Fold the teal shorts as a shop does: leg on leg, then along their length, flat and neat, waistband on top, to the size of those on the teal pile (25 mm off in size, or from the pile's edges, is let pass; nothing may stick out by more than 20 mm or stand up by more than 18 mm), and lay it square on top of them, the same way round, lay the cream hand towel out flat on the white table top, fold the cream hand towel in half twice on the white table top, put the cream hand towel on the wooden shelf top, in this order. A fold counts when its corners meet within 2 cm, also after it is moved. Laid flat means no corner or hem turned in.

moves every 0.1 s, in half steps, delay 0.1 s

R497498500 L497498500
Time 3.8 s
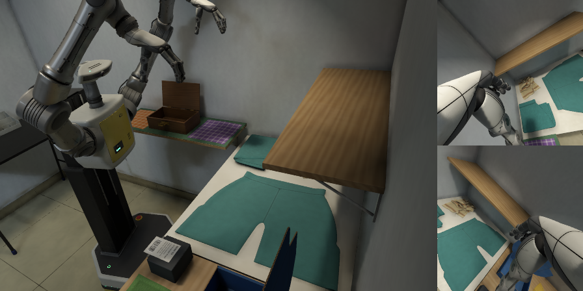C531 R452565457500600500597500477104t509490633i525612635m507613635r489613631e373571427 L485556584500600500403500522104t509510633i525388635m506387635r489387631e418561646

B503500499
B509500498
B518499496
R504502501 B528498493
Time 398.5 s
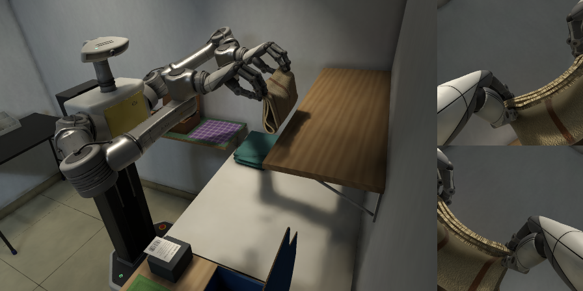C531 R523574430578556472553417481006t516536635i526557636m508559638r489552632e412596387 L546574474567556452454583533007t517461634i525438636m507438637r489445632e499570597

R534498480t503526491 L534498483t502480493
R534496480t503526491 L533496482t502480493
R536496481t503526491 L534496483t502480493
R536498481t503526491 L536498481t502480493
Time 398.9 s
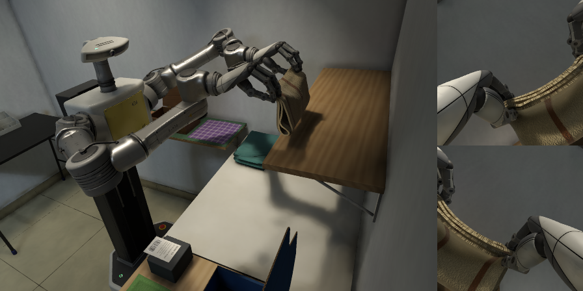C531 R531574425578556472553417481006t516536635i526557636m508559638r489552632e415596388 L555574470567556452454583533007t517461634i525438636m507438637r489445632e500571592

R534498480t503526491 L536498481t502480493
R534498480t503526491e516504512 L534498480t502480493e509506467
R534498480t503526491e518502513 L534498480t502480493
R533498482t503526491 L533496482t502480493
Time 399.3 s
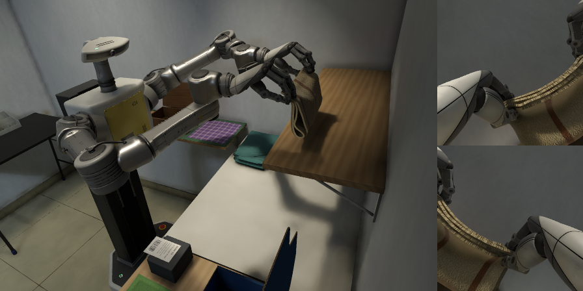C531 R540574421578556472553417481006t516536635i526557636m508559638r489552632e418597391 L563574466567556452454583533007t517461634i525438636m507438637r489445632e502573587

R534498480t503526491 L533498482t502480493
R536498481t503526491 L536498481t502480493
R536498481t503526491 L537500480t502480493
R534500480t503526491 L536500481t502480493
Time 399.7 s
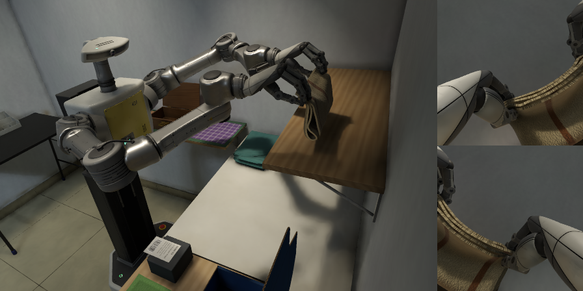C531 R548574417578556472553417481006t516536635i526557636m508559638r489552632e422598394 L572574461567556452454583533007t517461634i525438636m507438637r489445632e504575581

R534502480t503526491e523506519 L534500480t502480493
R534502480t503526491e522500521 L534500480t502480493
R534502480t503526491e524504522 L533502482t502480493e506514460
R532502479t503526491 L533504482t502480493
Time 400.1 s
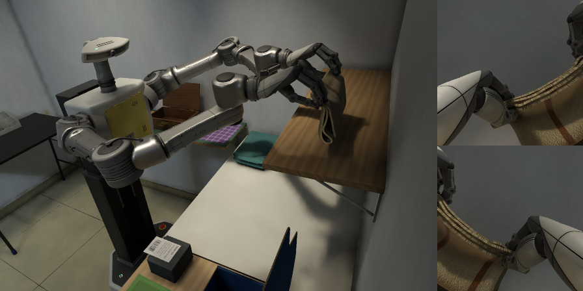C531 R557575412578556472553417481006t516536635i526557636m508559638r489552632e426598397 L580575457567556452454583533007t517461634i525438636m507438637r489445632e506578575

R533502482t503526491 L534502483t502480493
R533508482t503526491 L534508480t502480493
R536510481t503526491 L534510480t502480493
R534516480t503526491 L533516482t502480493
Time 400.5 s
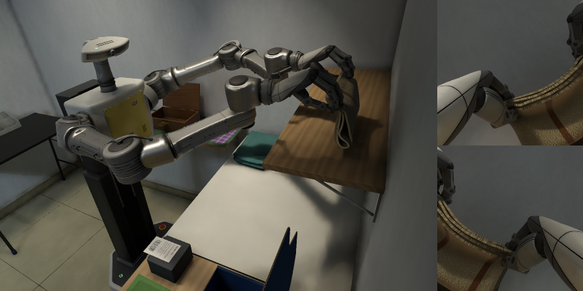C531 R565577408578556472553417481006t516536635i526557636m508559638r489552632e431599402 L588577453567556452454583533007t517461634i525438636m507438637r489445632e507580567

R522522486t503526491 L524522488t502480493
R505526496t503526491 L508526496t502480493
R489528505500500500500t503526491 L489526505500498500500t502480493e504514495
R477532511500500503500t503526491 L476530512503498502500t502480493
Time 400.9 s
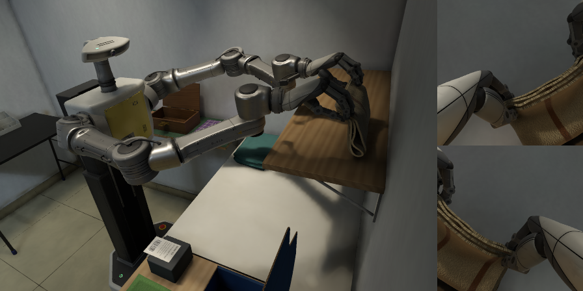C531 R569583406578556472553417481006t516536635i526557636m508559638r489552632e434602405 L593583450567556452454583532007t517461634i525438636m507438637r489445632e508586562

R469532512502500504500t503526491e486514482 L469530515502500504500t502480493
R469532515504500505500t503526491 L471534513504500505500t502480493
R472530515503500507500t503526491 L472532515504500505500t502480493
R473532513501500508500t503526491 L472530515505500506500t502480493
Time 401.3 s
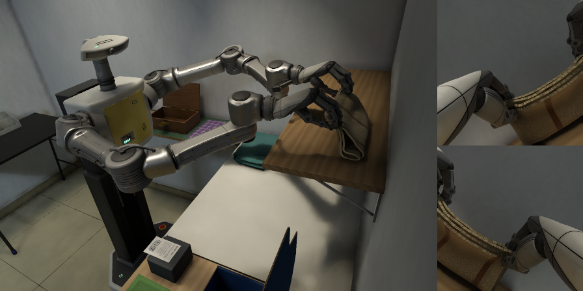C531 R564590408576559473556419480006t516536635i526557636m508559638r489551632e430605401 L587590453566559453452581534007t517461634i525438636m507438636r489445632e508585567

R469526515503500507500t503526491 L469526515505500506500t502480493
R468524517503500507500t503526491 L468524517505500506500t502480493
R467524515503500507500t503526491 L467524515504500505500t502479493
R468526517503500507500t503526491e485502489 L468524517504500505500t502479492
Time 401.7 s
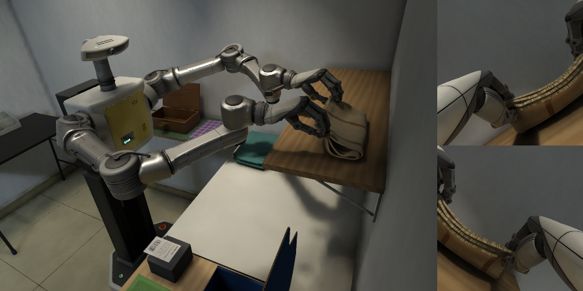C531 R558596411573563474560423479006t516535635i526556636m508559638r489551632e427608397 L581596456563564455448577537007t517461634i525438636m507438636r489446632e508585573

R468524517503500507500t503526491e487502488 L469526515504500508500t502479492
R468522517503500507500t503526491 L469524515505500506500t502480492e496494512
R469520515503500507500t503526491 L469520515504500505500t502479492e497492510
R471518513503500507500t503526491 L469516515504500505500t502479492
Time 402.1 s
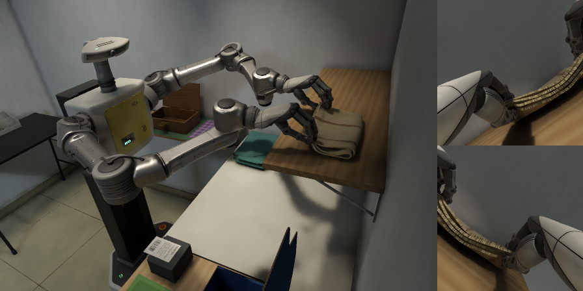C531 R552602415570567475563426477006t516535635i526556636m508558638r489551632e423609394 L575602460560567457445574539007t517461634i525438636m507438636r489446632e508585577

R476516512503500507500t503527491 L473516513504500505500t502479492
R481510509t503527491 L481510509502500504500t502479492
R488506506500500503500t503527491 L489506505t502479493
R493502503t503527491 L493502503502500501500t502479493
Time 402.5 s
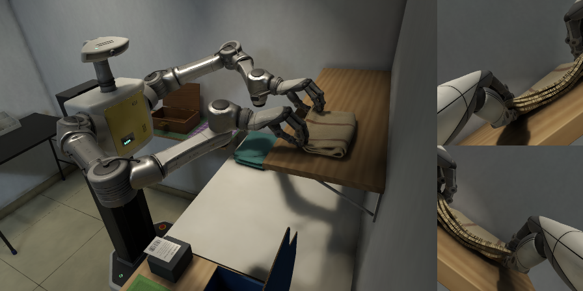C531 R547605417567570476566429476006t516535636i526556636m508558638r489551632e421609392 L571606462558570458443572540007t517461634i525439636m507438636r489446632e507583580

Rt503527491 L496498502502500501500t502479493
Rt503527491 Lt502479492
Rt503527491 Lt502479492m499509496
R497498500t503527491 L497498500t502479492
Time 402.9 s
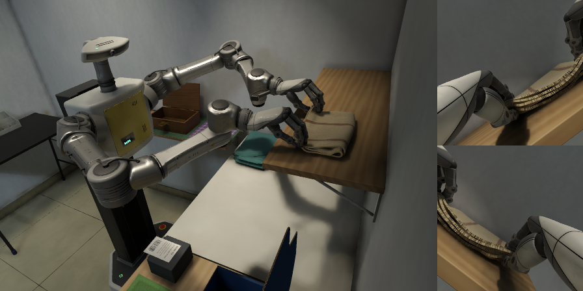C531 R547606417567570476566429476006t516535636i526556636m508558638r489551632e421609392 L570606462558571459442571541007t517461634i525438636m507438636r489446632e507583581

Rt503527491 Lt502479493
R500498500t502518494i498494497m498496496r500507501 L497496498t501488495i499507497m499502498r500494501
Rt499498498i500515502m499513500r500519502 L498494496t498507499i500490499m499488499r500485501
R500496500t497483498i500527500m499524498r500530502 L500494497t496521500i499482500m499484499r500472501
R501496498t497481499i500528500m499521499r500527499 L500496497t496524500i499478499m500479499r500473498
R501494498t497482499i499522496m499515498 L500498497t497519500i499482500m500485500r500482498
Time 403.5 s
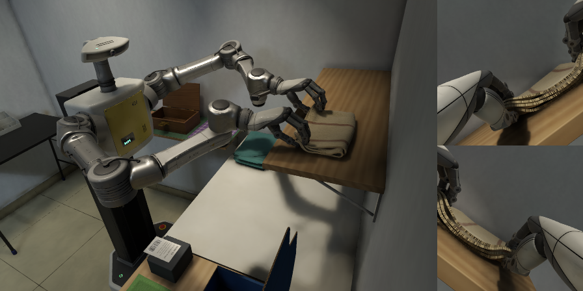C531 R547606417567570476566429477021t515531634i525567639m507569637r489569634e421609392 L571605462558571459442571541023t516468634i525430636m506428635r489431633e507583580

R500496500i499510498m500508499r500508498 L500498497i500491500
R501498498t498490500i500503499r500503499 Lt499509500i500498500m500498500
R501498498t498491500 L500500500t498509500
R501496498t499491500m500501500 L500500500t498510500
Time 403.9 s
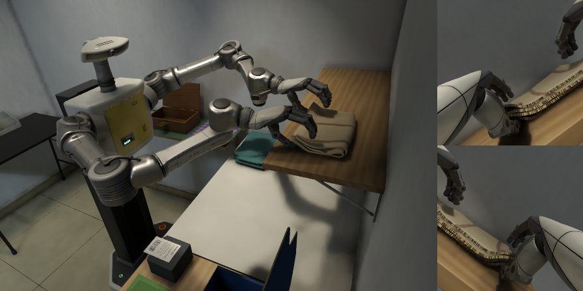C531 R548605417567570476566429477052t513518633i525587635m507585635r488587631e422609392 L571605461558571459442571541051t514480633i525413636m506414635r489413631e507583579

R500496497t499492500 L500498500
R495496496t499493501 L500498503t498509501
R491496496 L500498507t498509501
R488496496 L496496512
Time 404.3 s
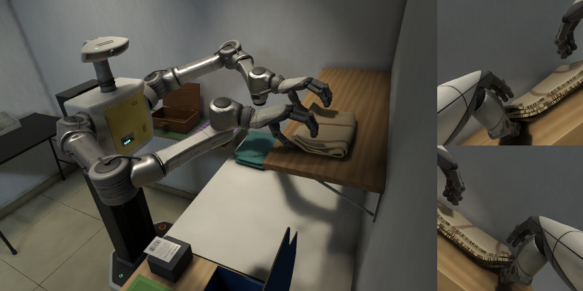C531 R548604416567570476566429476056t513514633i525587635m507586635r488587631e422608392 L571604461558571459442571541053t513483633i525414635m506414635r489413631e507583579

R486496495 L495496514t499508500
R484496496t499497500 L496498516
R481498496t500498500 L494498518
R478498496t500499500 L492498519
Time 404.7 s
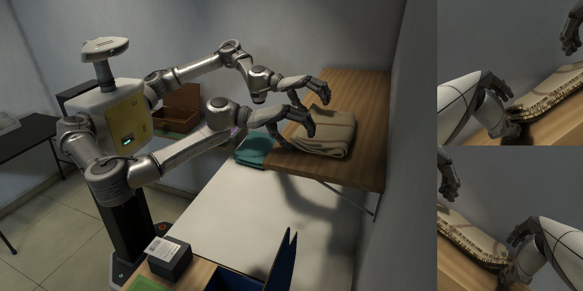C531 R546603415567570476566429476058t512512634i525587635m507586635r488587631e420608391 L571603463558571459442571541057t512487634i525414635m506414635r489413631e506582582

R478498496t500500501 L490500520t499503500
R478498496t500501500 L490500520
R479498495 L492500519t500502500e496496512
R481498496t500501499e487494491 L491500516t500501500
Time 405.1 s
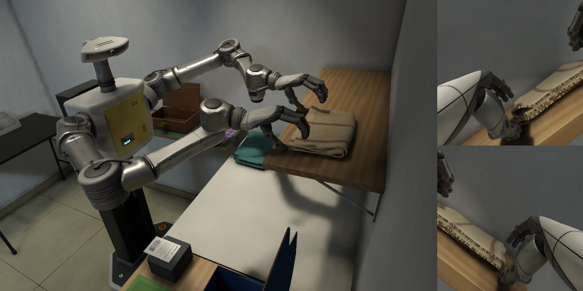C531 R542603415567570476566429476057t512513635i525587635m507586635r488587631e416608388 L570603468558571459442571541058t512488634i525414635m506414635r489413631e506582586

R482498497t500502500e489494492 L493498517t500501500
R484496498 L494498515
R484498498 L493498513t500500501
R488498499t500501500 L494498508
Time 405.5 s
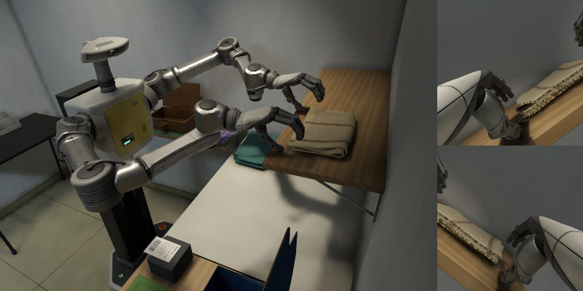C531 R538603414567570476566429476056t513514634i525587635m507586635r488587631e413607386 L568603471558571459442571541056t513486634i525414635m506414635r489413631e505581589

R493498500 L495498506
Lt500500499
Lt500500499
hold
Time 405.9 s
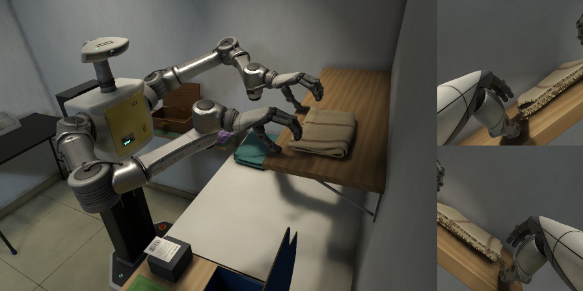C531 R537603413567570476566429476055t513515634i525587635m507586635r488587631e412607386 L568603472558571459442571541056t513486634i525414635m506414635r489413631e504581590

Lt500499500
hold
hold
L494496501
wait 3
R496492502t500497500i500503500m500503500r500503500 L497490500
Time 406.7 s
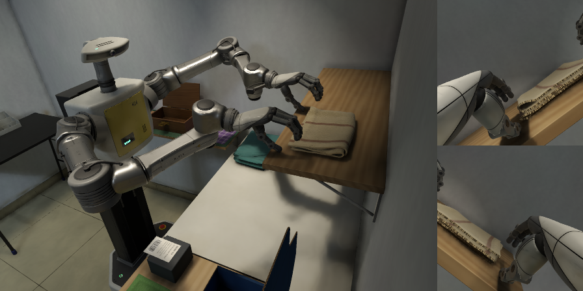C531 R537603413567570476566429476055t513515634i525587635m507586635r488587631e412607386 L568603472558571459442571541055t513485634i525414635m506414635r489413631e504581591

R494482501t499494500i500505500m500506500r500506500 L494480501
R494470501i500505500 L494470501
R493464503 L494464501
R496466502500500503500 L496466502
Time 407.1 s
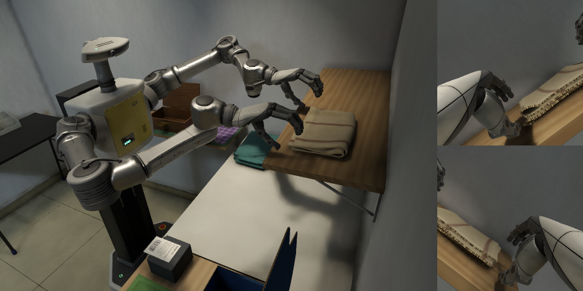C531 R537599413567570476566429476065t512510634i525591635m507592635r488592631e412605386 L567599472558571459442571541055t513485634i525414635m506414635r489413631e504579591

R499472502502502504500 L497472500503500502500
R504476501504506508500 L501478496507500507500
R509480501505510514500 L501480491509500511500
R510482503507514517500 L501482491511500515500e488456472
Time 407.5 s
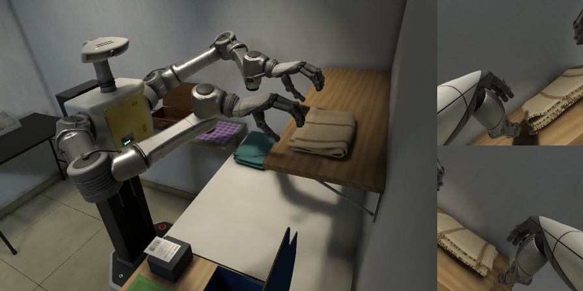C531 R538594414563574476569433473066t512510634i525592635m507592635r488593631e414600387 L568594471555574461440567543055t513485634i525414635m506414635r489413631e502574590

R512484504509514521500 L501484491512500518500e486452465
R513488502509514521500 L504486491513498517500
R513492502508512520500 L503490490511500515500
R513494502509512519500 L503492490511500513500
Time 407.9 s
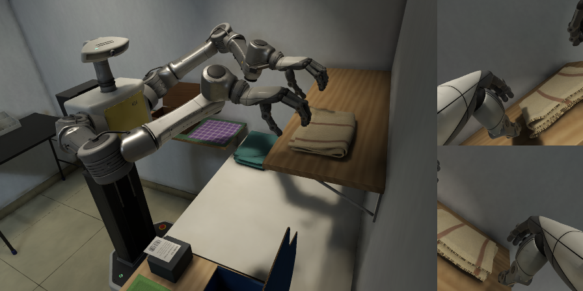C531 R540592414548584476575446462066t512510634i525592635m507592635r488593631e421592394 L568592469545583468432555548055t513485634i525414635m506414635r489413631e499565584

R512496501510512517500 L500492490509500511500
R512496501510510517500 L500494490509498511500
R512494501510510517500e531474539 L500492490509498511500
R511496498509508514500 L500494490507500510500
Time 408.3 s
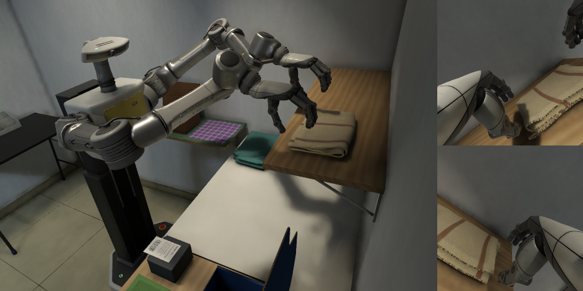C531 R543592414534592479578460452066t512510634i525592635m507592635r488593631e427587401 L569591467536589474427545552055t513485634i525414635m506414635r489413631e497559578

R508496499508506513500 L499496492507500507500
R506498499506506509500 L499498494505500506500e494490471
R504496501504504505500 L498496496
L497496498502500501500
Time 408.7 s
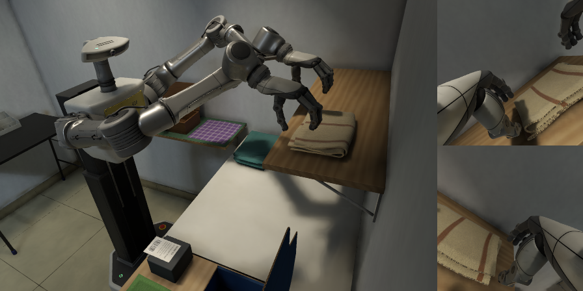C531 R545592414525595483579470446066t512510634i525592635m507592635r488593631e432583408 L570591466531592477425538554055t513485634i525414635m506414635r489413631e495556573

hold
R494498501500500500500
hold
R497498500
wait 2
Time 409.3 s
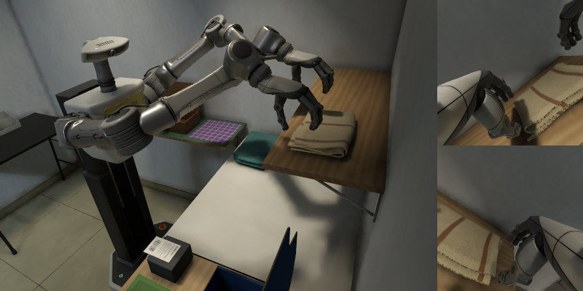C531 R545592414524596484579471446066t512510634i525592635m507592635r488593631e433582409 L569591466531593478425538554055t513485634i525414635m506414635r489413631e495555572

Re504496501 Le506498492
R496500499e504494498 Le509494494
R496500499e504494498 Le509492494
Re504494498 Le509492494
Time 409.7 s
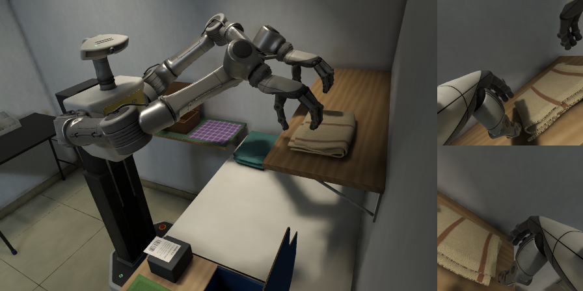C531 R545592414524596483579471446066t512510634i525592635m507592635r488593631e432581408 L570590466531593478425538554055t513485634i525414635m506414635r489413631e495554572

Re504492498 L497502500e511490495
Re505490496 Le512488494
Re505488496 Le512486494
Re504488495 Le514486495
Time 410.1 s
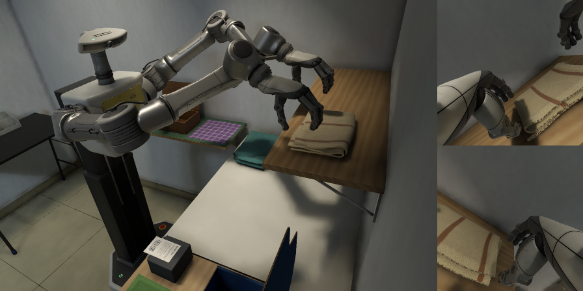C531 R545592414524596483579470446066t512510634i525592635m507592635r488593631e432579406 L570591466531593478425538554055t513485634i525414635m506414635r489413631e497551573

Re504486495 Le514486495
Re504486498 Le515486493
Re504486498 Le515486493
Re504484498 Le515486493
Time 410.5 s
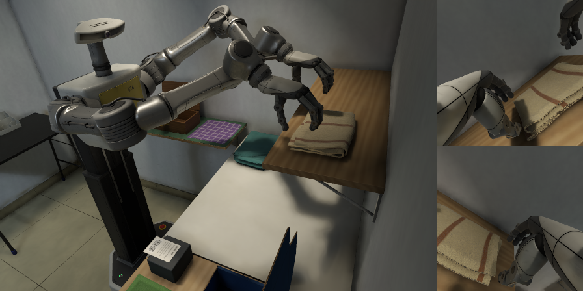C531 R545592414524596483579471446066t512510634i525592635m507592635r488593631e432575404 L570591466531593478425538554055t513485634i525414635m506414635r489413631e499546574

Re504486498 Le515486493
Re504484498 Le515486493
Re504484498 Le513486492
Re503484500 Le513488492
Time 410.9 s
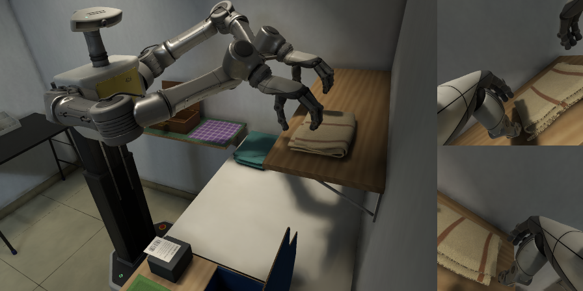C531 R545592414524596483579471446066t512510634i525592635m507592635r488593631e431571402 L570591466531593478425538554055t513485634i525414635m506414635r489413631e502542574

Re504486501 Le513488492
Re504484501 Le513488492
Re504484501 Le513488492
Re504484501 L496498502e513488492
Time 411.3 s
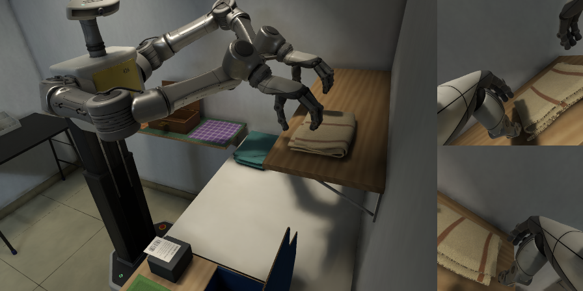C531 R545592414524596483579471446066t512510634i525592635m507592635r488593631e431567401 L569591466531593478425538554055t513485634i525414635m506414635r489413631e504538574

Re503482502 Le511488491
Re505484504 Le510492490
Re505490504 Le510494490
Re506492505 L497496500e507496490
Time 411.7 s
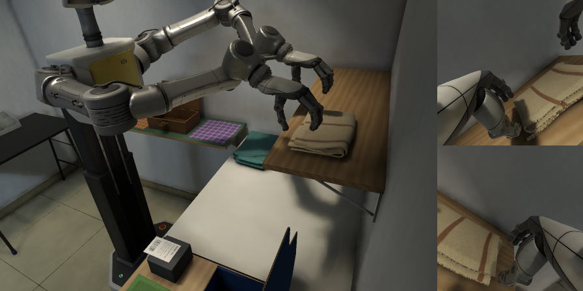C531 R545592414524596483579471446066t512510634i525592635m507592635r488593631e430563400 L569591466531593478425538554055t513485634i525414635m506414635r489413631e506535574

R497496500e505492506 Le507496490
Re505494504
Re505494506 Le504498491
hold
